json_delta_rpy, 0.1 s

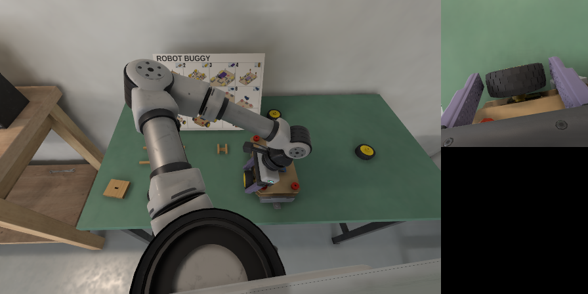R 511 -137 59, 6 43 -90, 99 -12 1, 75. Base. Head -7 54. Camera 242 -9 635, 58 -7 -81, -13 -99 0

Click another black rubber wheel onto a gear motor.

{"arm": {"position": {"x": 1.2, "y": 1.3, "z": 12.6}, "rotation": {"roll": 0.0, "pitch": 0.0, "yaw": 0.4}}}
